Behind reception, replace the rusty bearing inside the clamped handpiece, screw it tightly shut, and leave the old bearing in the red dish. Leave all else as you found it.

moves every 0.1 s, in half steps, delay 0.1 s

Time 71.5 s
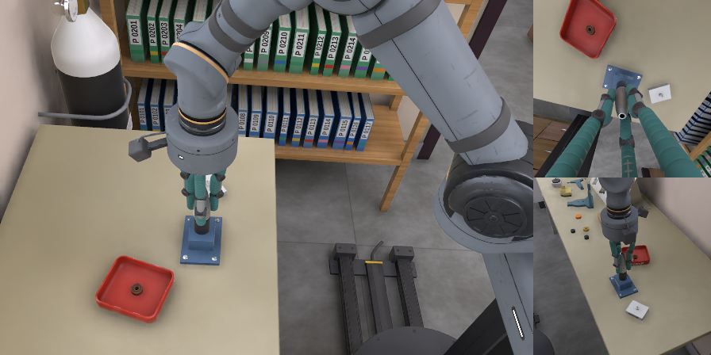C549 R488669378499600500419499558025e523550363

R501500499499608499500
R501500499500608500500
R501500499500608500500
R501500499499608499500
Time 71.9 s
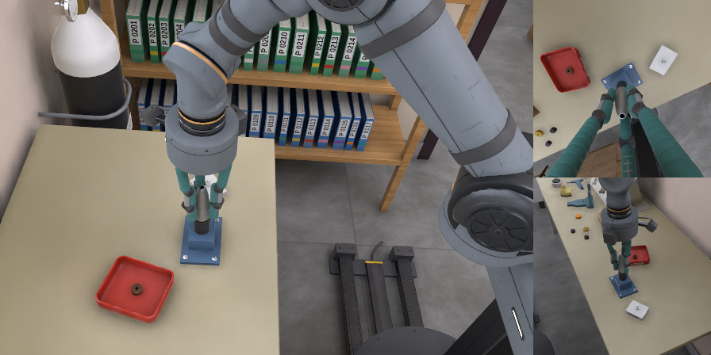C549 R488669378499600500478499597025e524551361

R501500499500600500500
R501500499500562500500
hold
hold
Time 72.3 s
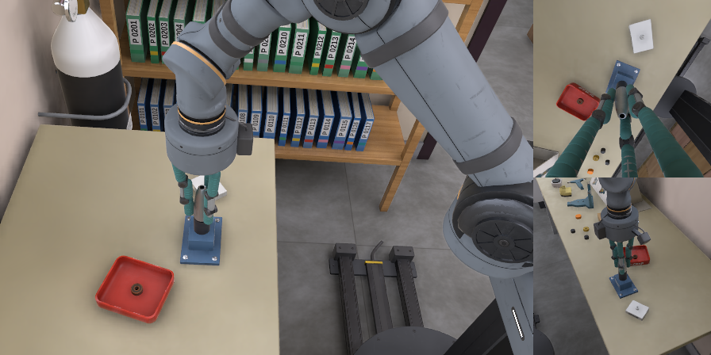C549 R488669378499600500545500589025e524553359

hold
R501500499500500500510
hold
hold
hold
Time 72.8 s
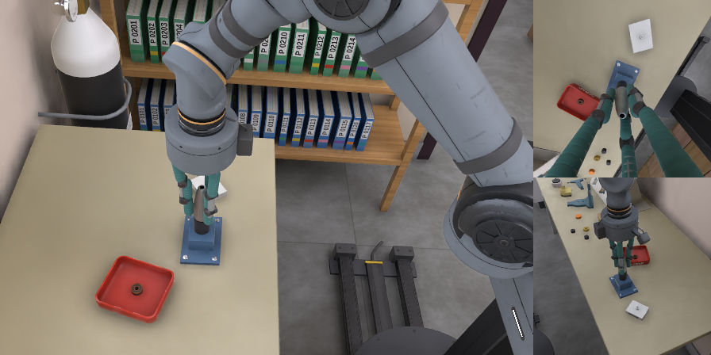C549 R488669377500600500545500589030e524553359

hold
hold
R500500500500476500500
R500500500500432500500
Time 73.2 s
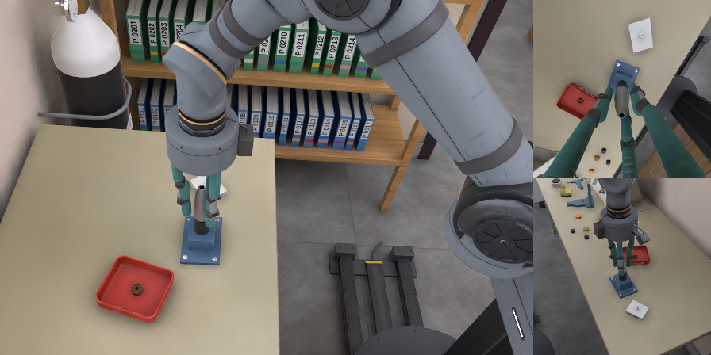C549 R488669377499600500543500590036e524553359

R499500501500400500500
R499500501499392499500
R500500500499392499500
R500500500499390501500
